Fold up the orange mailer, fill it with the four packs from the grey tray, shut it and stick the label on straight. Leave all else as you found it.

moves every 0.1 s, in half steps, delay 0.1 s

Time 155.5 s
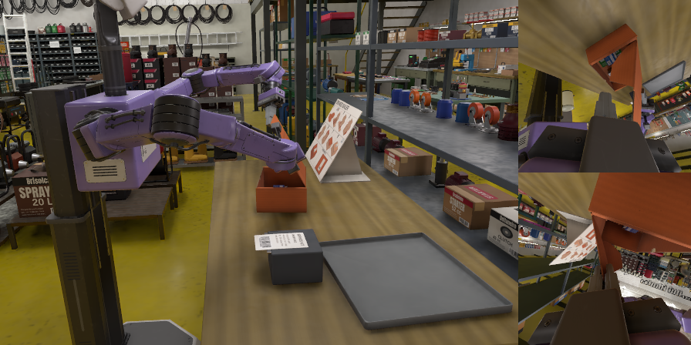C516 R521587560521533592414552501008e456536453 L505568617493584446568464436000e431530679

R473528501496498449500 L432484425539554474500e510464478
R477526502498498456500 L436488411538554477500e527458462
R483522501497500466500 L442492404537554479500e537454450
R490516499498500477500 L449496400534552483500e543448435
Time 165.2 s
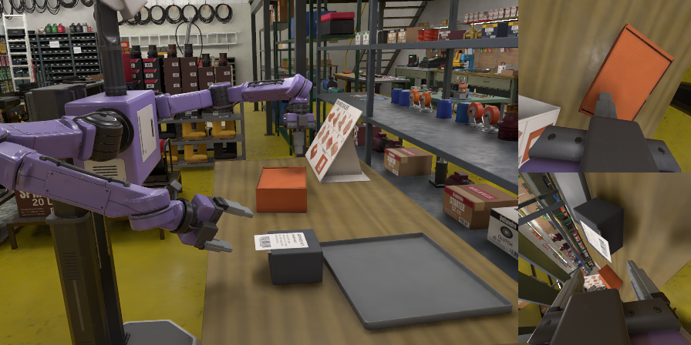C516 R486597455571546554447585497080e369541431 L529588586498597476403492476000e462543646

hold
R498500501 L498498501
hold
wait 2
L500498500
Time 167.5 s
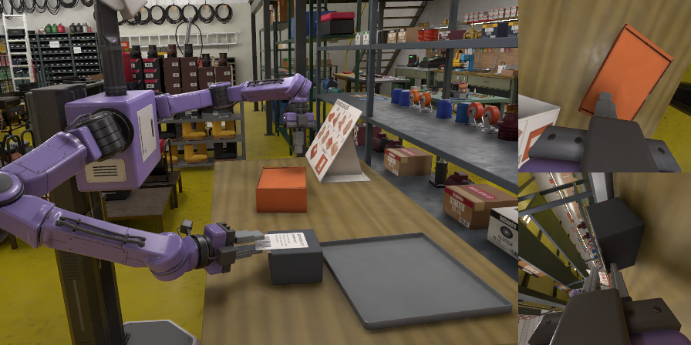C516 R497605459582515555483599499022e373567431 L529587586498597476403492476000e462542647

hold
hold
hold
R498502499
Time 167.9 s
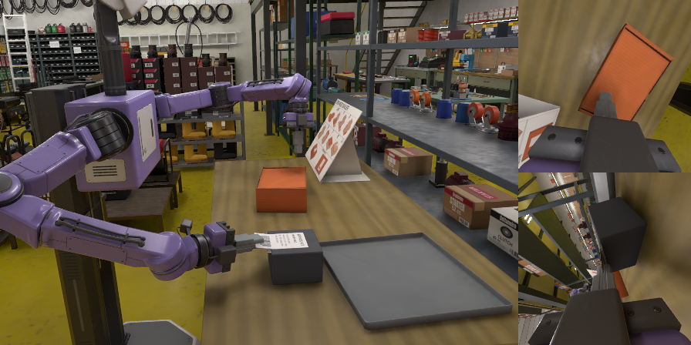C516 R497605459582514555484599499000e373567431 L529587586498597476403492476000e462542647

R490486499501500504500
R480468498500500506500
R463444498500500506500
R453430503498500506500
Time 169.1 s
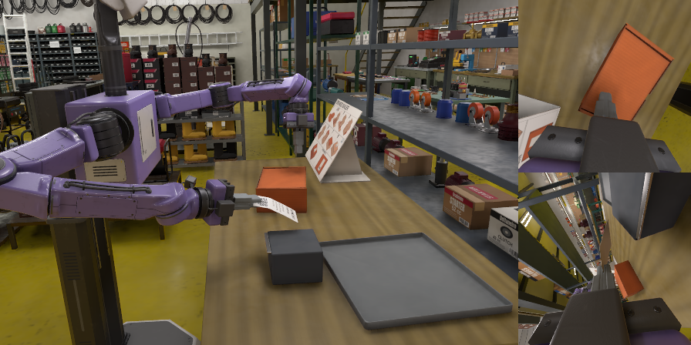C516 R497589483584519551478598500000e372558430 L529587586498597476403492476000e462542647

R551496629499506502500
R551496629499508502500
R550496624499508502500
R550496618498508501500e718378514
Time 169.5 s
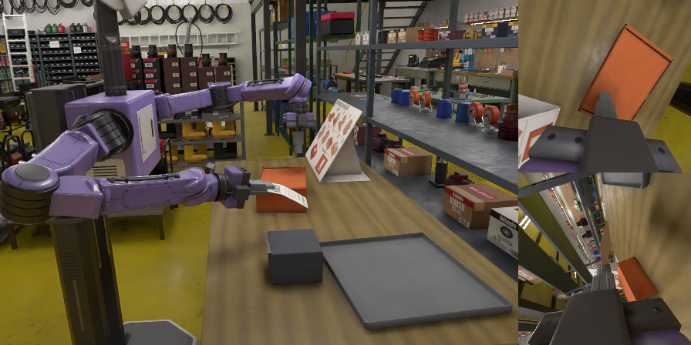C516 R506588505586519548477597502000e393562425 L529587586498597476403492476000e462542647

R550494616498508501500e721362550
R550494624500506500500e708386586
R546494632500506500500
R539496632500506500500
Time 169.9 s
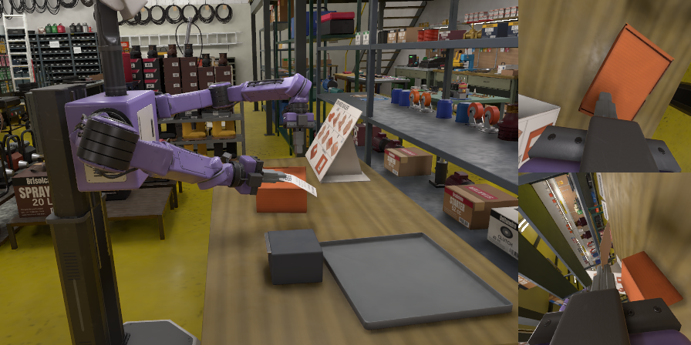C516 R514587525588520544476597502000e429542431 L529587586498597476403492476000e462542647

R516500633
R491504633499504502500
R469506632
R459508630501500502500
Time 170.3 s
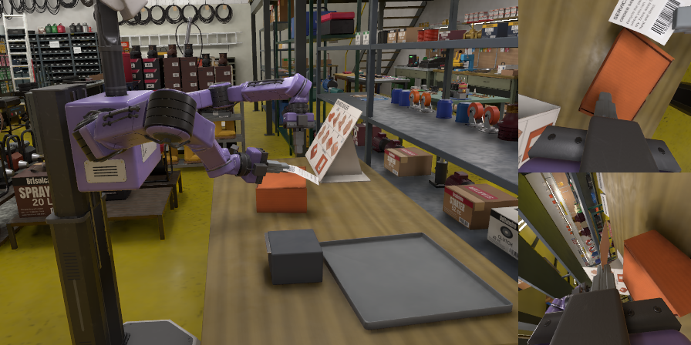C516 R517588548589521541476597502000e454533452 L529587586498597476403492476000e462543647

R455510631
R456508625501500502500
R466506592499500502500
hold
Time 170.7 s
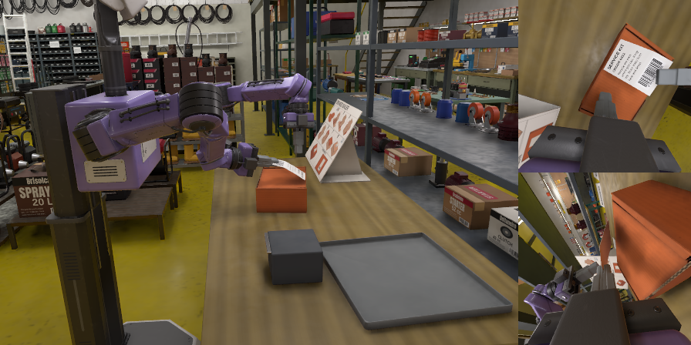C516 R509589570588522541475597503000e466532474 L529587586498597476403492476000e462543647

R494500515
hold
hold
R500500500
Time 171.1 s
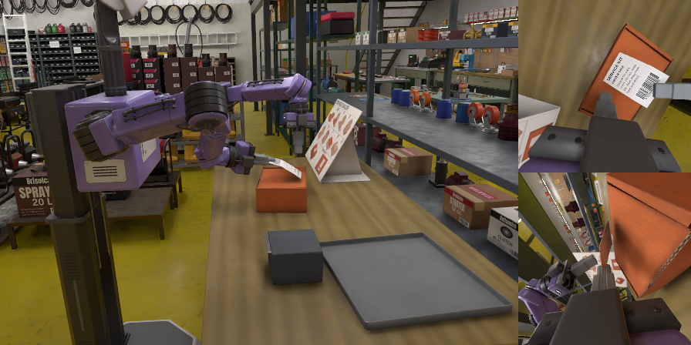C516 R508589573588522541474597503000e468532481 L529587586498597476403492476000e462543647

R498506501 L497506495502504501500
R496518501 L493518479507510498500
R494532500 L490530464511514497500
R492540500 L487536457514518496500
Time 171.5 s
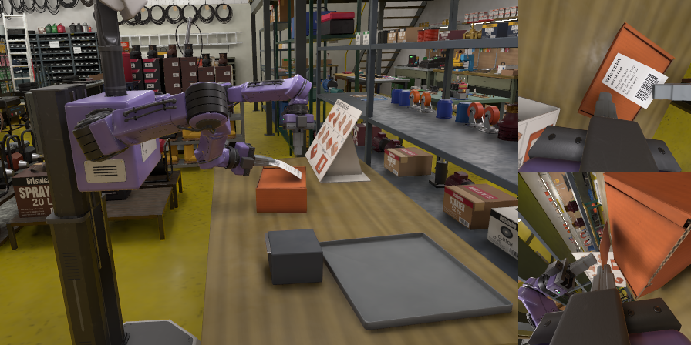C516 R507591574588522541474597503000e468532481 L529589584498598478402493479000e462543646

R487542501 L486538454516518496500
R485540502 L485538456516520494500
R487532501 L488532461512516495500
R492520500 L493518475507510496500
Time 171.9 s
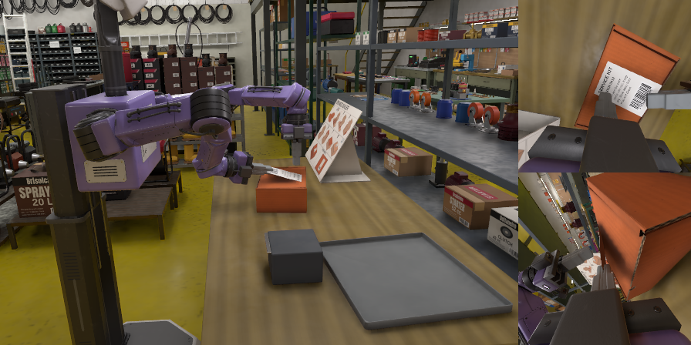C516 R505598574588522541474597503000e470536484 L526595577498599487401497490000e464543640

hold
L499502498
hold
hold
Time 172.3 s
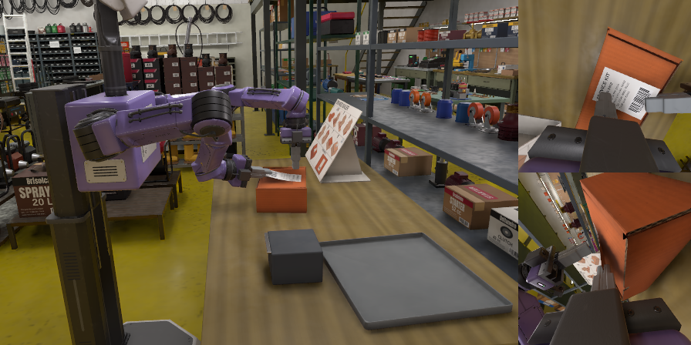C516 R505600574588522541474597503000e470537486 L526597574499599490400498492000e465544637

L500520500e502514501
Re501506496 L500540500e499526502
L500550500e501532502
L500544500
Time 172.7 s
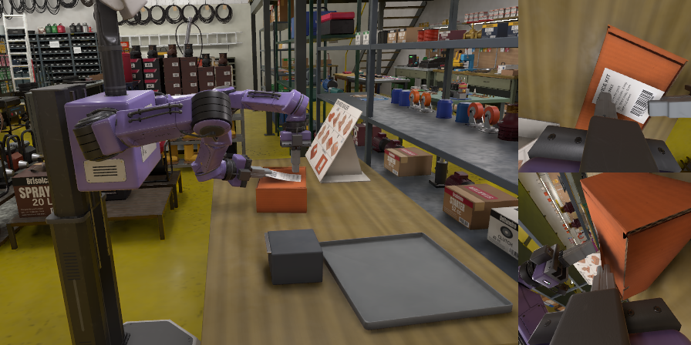C516 R505600574588522541474597503000e470537485 L526601574499599489400498492000e465546638

L500528500
hold
hold
hold
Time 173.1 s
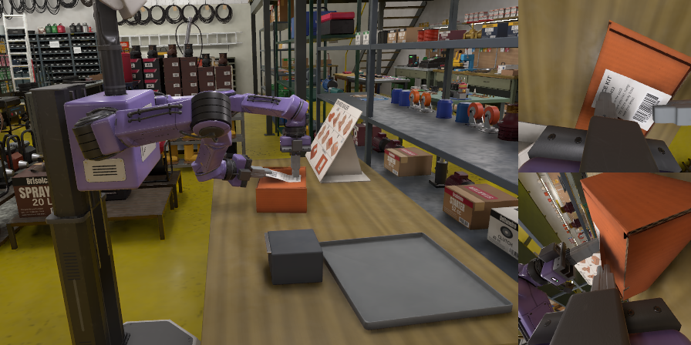C516 R505600574588522541474597503000e470538485 L526604574500599489400499492000e465548638

R500500500500500500514
hold
hold
hold
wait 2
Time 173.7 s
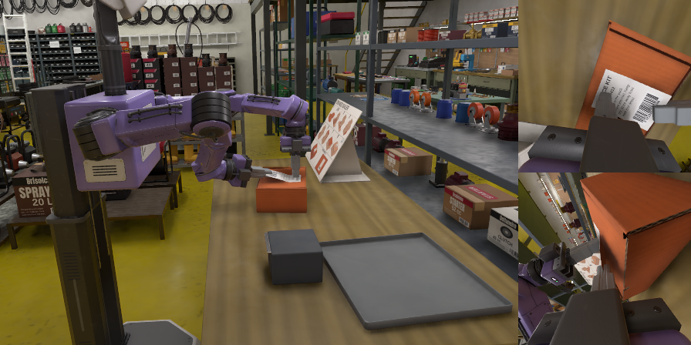C516 R505600574588522541475597503005e470538485 L526604574500599490400499492000e465548638

hold
hold
R489500501
R472498504
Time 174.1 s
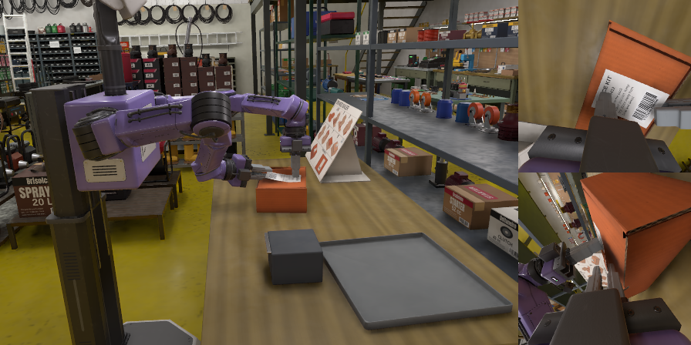C516 R504600574588522541475597503014e470538485 L526604574500599490400499492000e465548638

R450494507
R438492507
R438502507
R448518506
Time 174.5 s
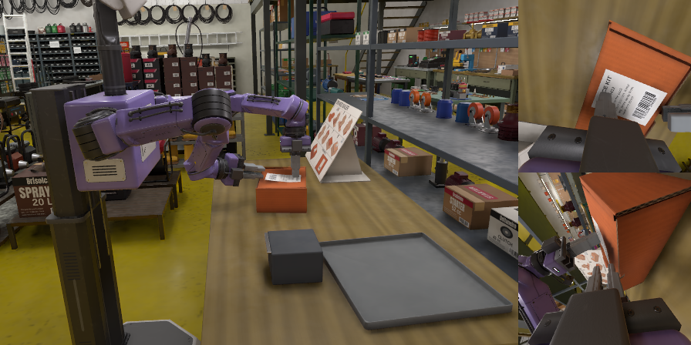C516 R497599575588522541475597503014e471536488 L526604574500599490400499492000e465548638

R468538503
R487552502
R506552500
R520538497
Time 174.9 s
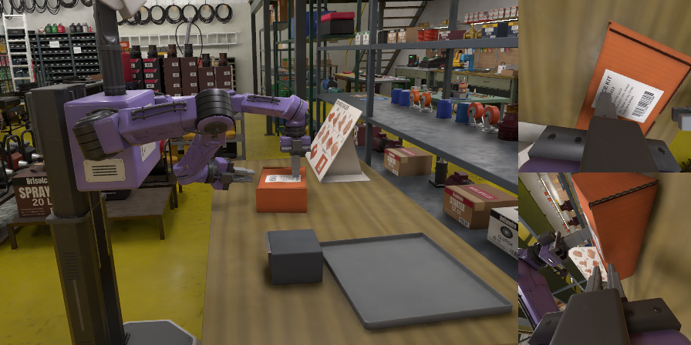C516 R490603575588522541475597503014e471538495 L526604574500599490400499492000e465548638

R521522498
R515510498
hold
hold
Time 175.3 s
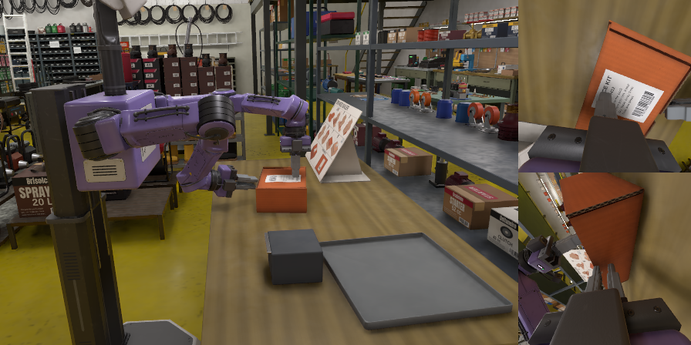C516 R493608575588522541475597503014e472541495 L526604574500599490400499492000e465548638

L483514501
L465514505
L448516506
L440516506
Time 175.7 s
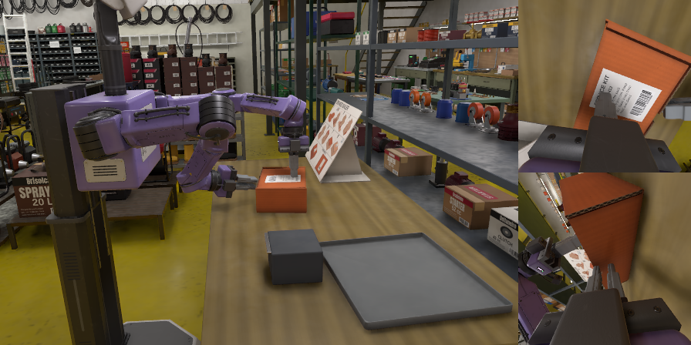C516 R492608575588522541475597503014e472541495 L523604575501599490400500492000e465548640

L440516506
L440516506e485502537
L442516506e486508535
L442516506
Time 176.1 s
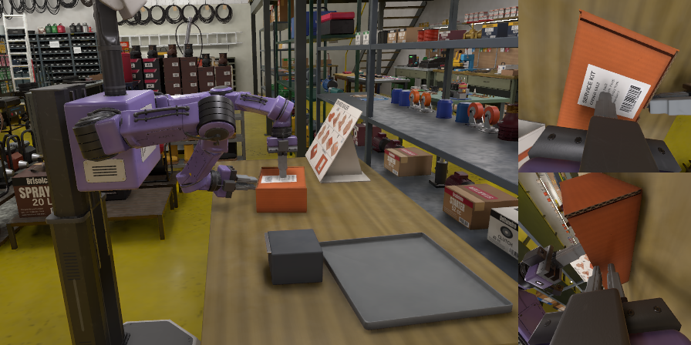C516 R492609575588522541475597503014e472541495 L514604576501599489400501493000e462546646

L444514507
L445510505
L457490504
L476470504
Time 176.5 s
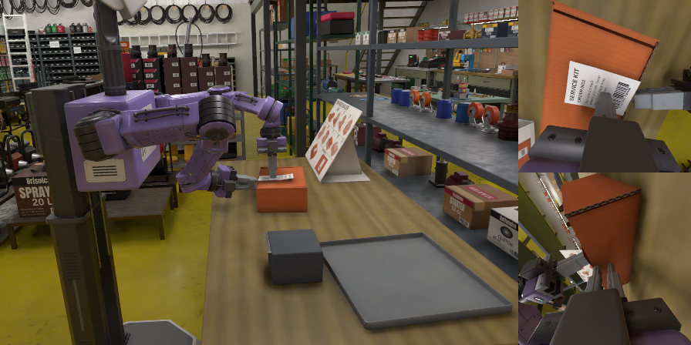C516 R492609575589522541475597503014e472541495 L506605576501599490400500493000e460546652

L493466502
L498476499
hold
hold
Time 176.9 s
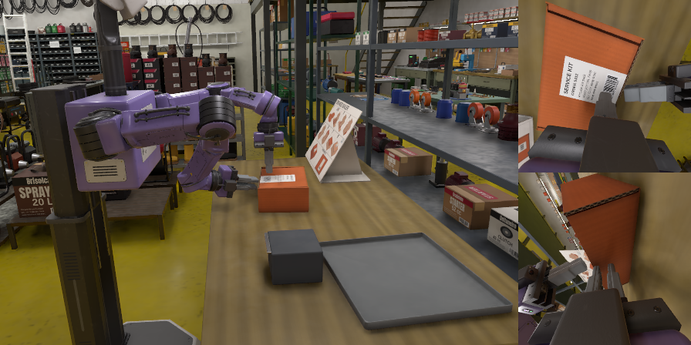C516 R493609575588522541475597503014e472542495 L504600577499599489400499492000e459543653

hold
R489488501500500500540 L506480529498492501540e487502523
R479470500500500500540 L511458555495484505540
R478440498500500500534 L515440579491478504540
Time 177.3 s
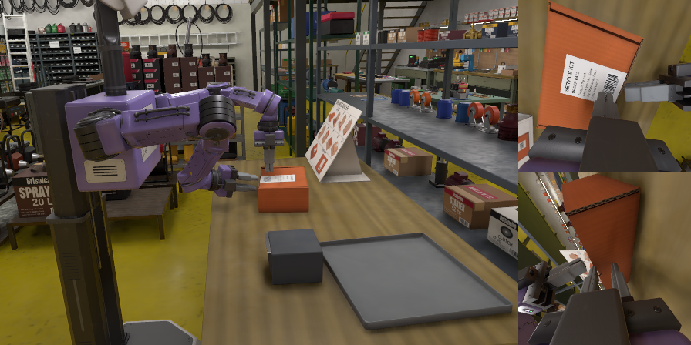C516 R492608575588522541474597503041e472541495 L505598579499599489401498490018e458543654

R490416493 L515436585488476505526
R514408481 L517442588488476505500
R535412466 L519448588486476506500e458496553
R556422456 L520456589483478508500
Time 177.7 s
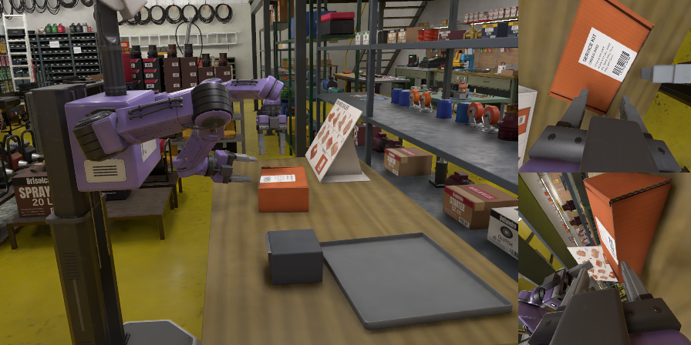C516 R492594573588522541474597503060e470533490 L507588593498598482403494477059e452540663

R569430449 L519460593481478509500
R575434447 L521462595479480509500
R571440447e458492401 L518464590481480507500
R551458460 L513474564486486504500
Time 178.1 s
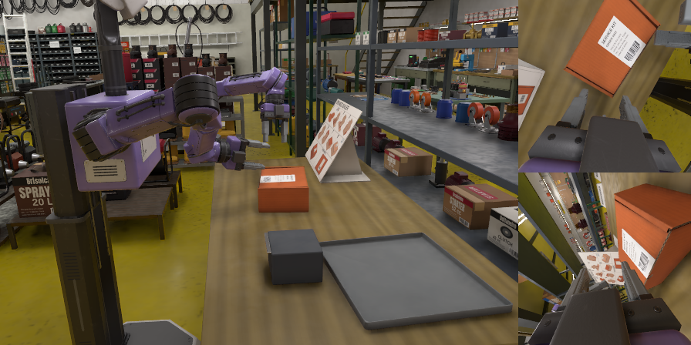C516 R503582565588522541474597503060e464527472 L511581609497595470407486466059e444540671

hold
hold
R502498499
hold
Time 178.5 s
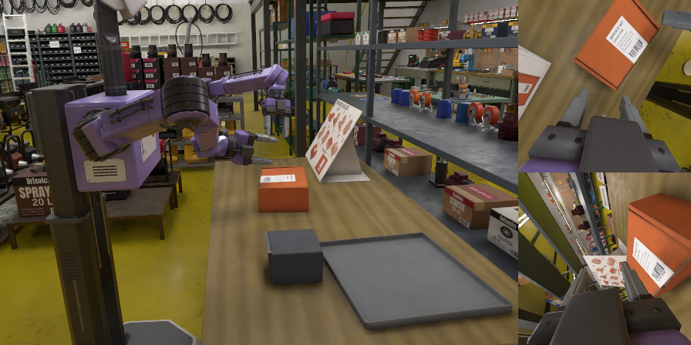C516 R508578561588522541474597503060e460527464 L512578615497594466409483462059e441540674

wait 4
L501502498
hold
hold
L500500500
hold
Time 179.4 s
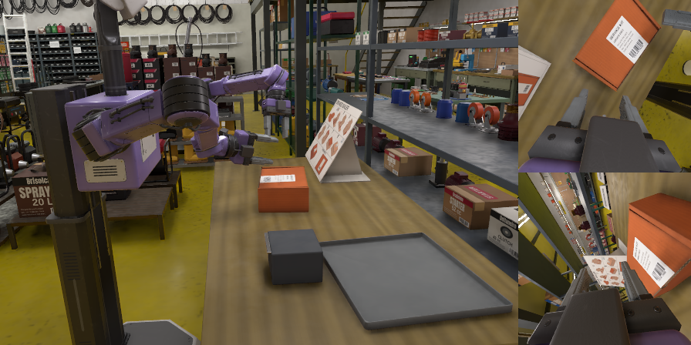C516 R508578561588522541474597503060e460527464 L512579615497594466409483462059e441540674

hold
R474522520500496500460 L509518461507508498460
R448544537500494500460 L520534422516518494460e552504450
R428562550500492500475 L529550390521524491460e571506427
R425566551500494500500 L531552382522526490481e572506416
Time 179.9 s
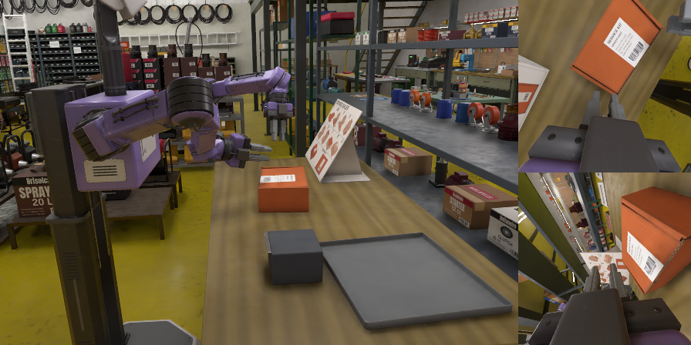C516 R503582565588522543475597502014e462528467 L514582608497596471407487467004e445540671

R433566545500494500500 L528556385520524489500e566508413
R443564540 L524558394519522491500e558512413
R463566529500496500500 L520562402517520492500e552520413
R478572519 L518566407514516494500
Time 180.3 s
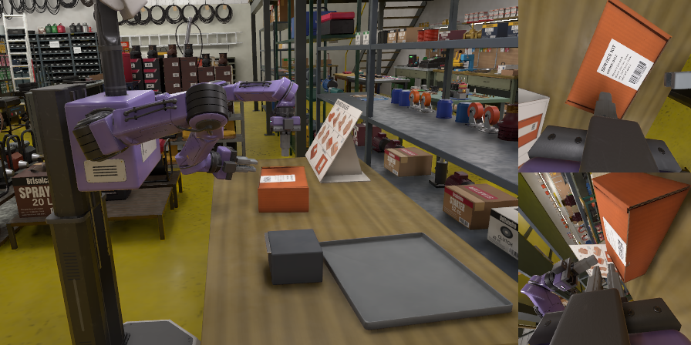C516 R492594572586522546475597501014e469533481 L519592589498599483402494479000e457542656

R490574512 L514566427510512494500
R496570507 L510558449507508496500
R496548505 L506540473
L501518488501502498500
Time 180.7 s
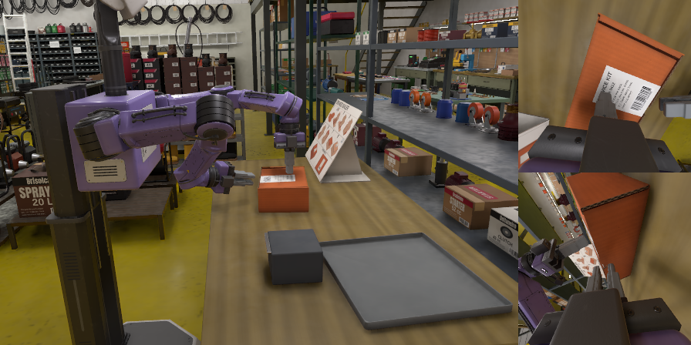C516 R490606574586522546475597501014e471540490 L521603577499599490401498486000e463545644

hold
hold
L500500500
hold
R500500500
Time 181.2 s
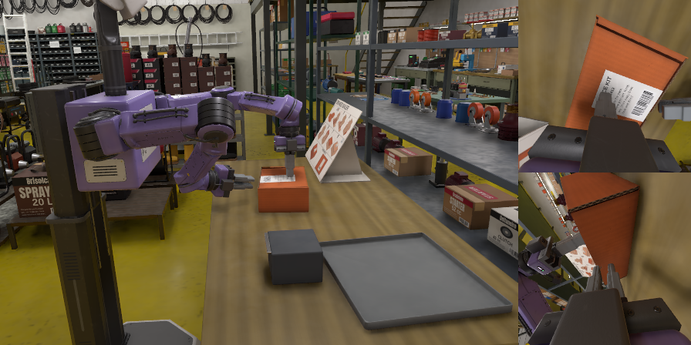C516 R490608575586522546474597501014e472542491 L521604576500599490401498487000e464546642

hold
L499500502
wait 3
L500506500
L502510501
L504512499
L511512499
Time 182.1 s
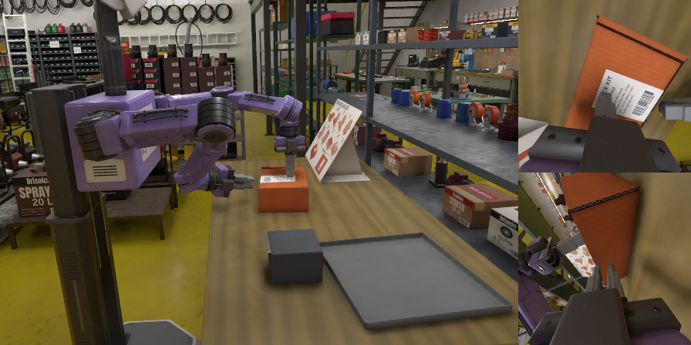C516 R490607575586522546474597501014e472542491 L521604576500599489401499487000e463546643

L516512501
L521512500
L523512500
L521512500
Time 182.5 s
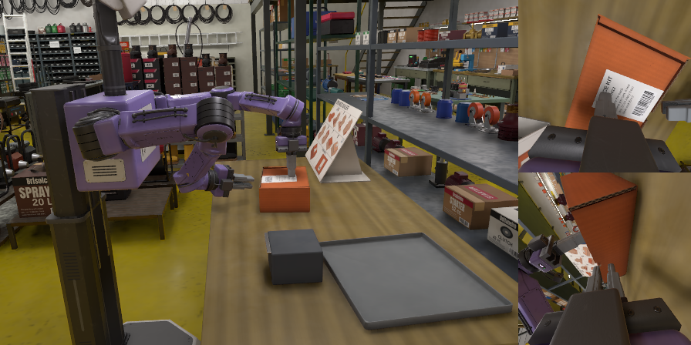C516 R489607575586522546475597501014e472542491 L523604576500599490401499487000e464546641

L515512500
hold
hold
hold
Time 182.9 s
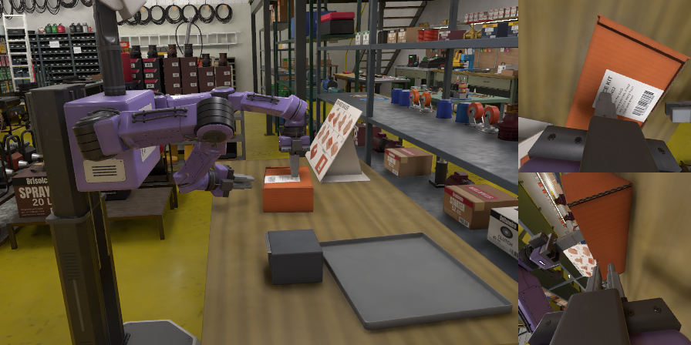C516 R489607575586522546475597501014e472542491 L525604576500599490401498486000e465546639

L506508500
L508504500
L513504499
L518504501
L521504500e507512481
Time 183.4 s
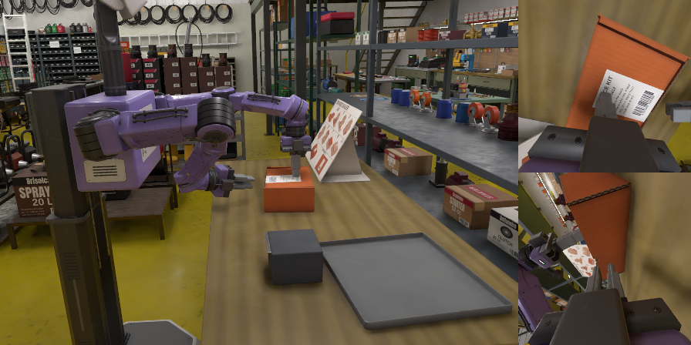C516 R490608575586522546474597501014e472542491 L526604576500599490401498487000e465546638

L523504500
hold
L510504501
hold
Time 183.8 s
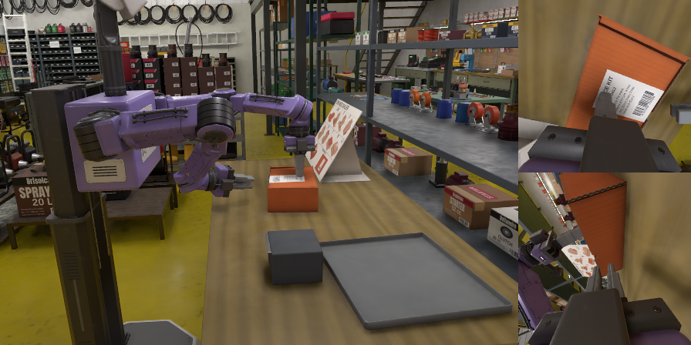C516 R490607575586522546474597501014e472542491 L529604576500599490401498487000e466548636

hold
R521480479500500506486 L501498498
R539460457501498511500 L500492494500498500500
R552446440501498513500 L498490485
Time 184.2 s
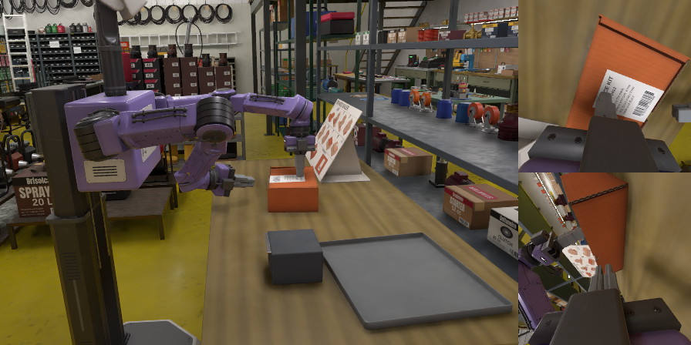C516 R491606573585524546473596501000e472542490 L529604576500599490401498487000e466548636

R553448436501498513500 L493492475
R558464442 L490496470
R562486449500500506500 L489500472
R552508465 L493506479
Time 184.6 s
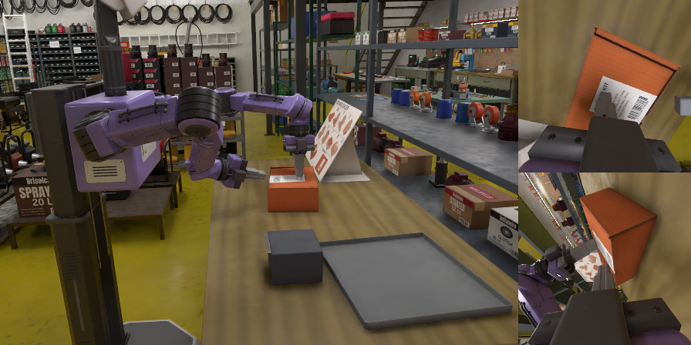C516 R501598563583529547467594501000e466534471 L528603572500599490401498486000e466547634

R533520478 L497512489
R515526492 L499516496
R505526497 L498516499
R500520500 L498514501
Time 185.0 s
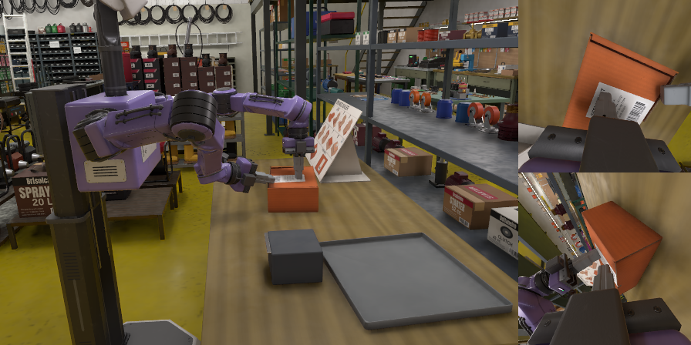C516 R507601559583530547466594501000e464535465 L528604570500599490401498486000e466547632

R500512500 L500514500
L506514500
L513514499
L521514500
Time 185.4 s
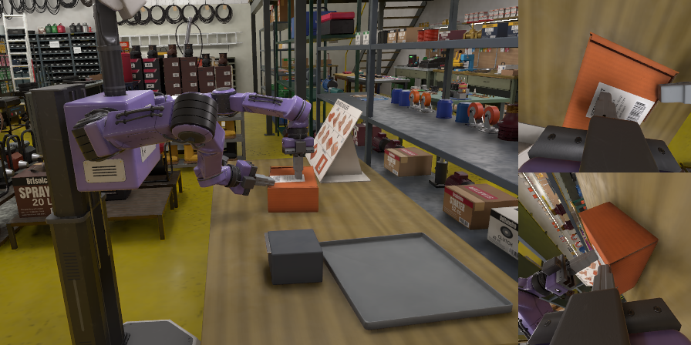C516 R506603559583529547467594501000e464537466 L528604570500599490401499486000e466547632

L527514501
L529514500
L529514502
L522514502
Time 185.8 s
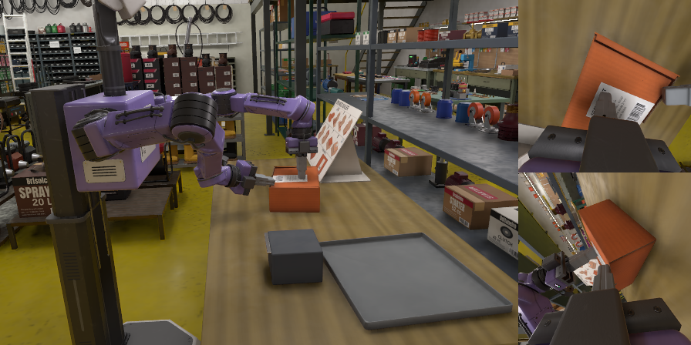C516 R506602559583529547467594501000e464537466 L531604569500599490401498486000e467547629

hold
hold
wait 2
R502508499 L505510504
R502510499 L505508504
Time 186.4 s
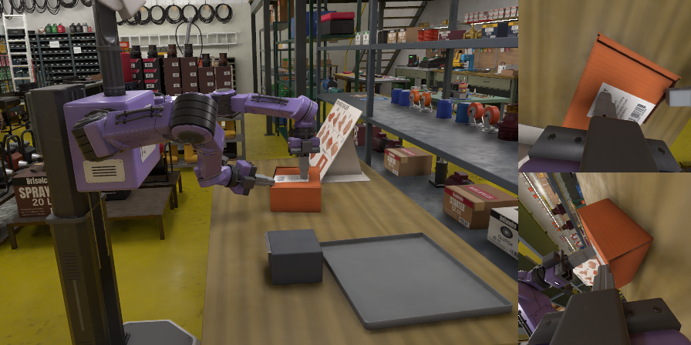C516 R506602559583529547467594501000e464537466 L532604569499599490401498486000e467547627

R502512499 Le501512504
R502514499
L510508503
L516508502
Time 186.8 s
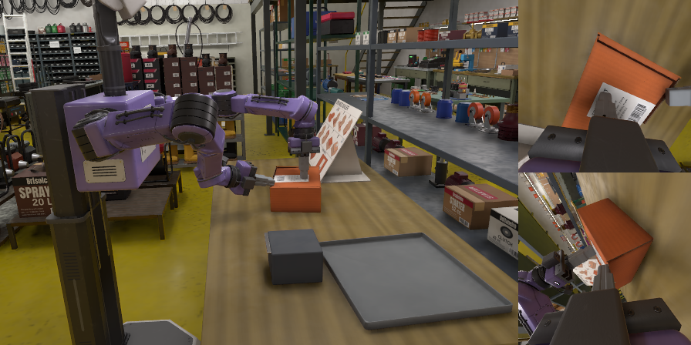C516 R506603559583528548467594502000e464537466 L532604569500599490401498486000e467548627

L521508500
L523508498
L525508499
L523508498
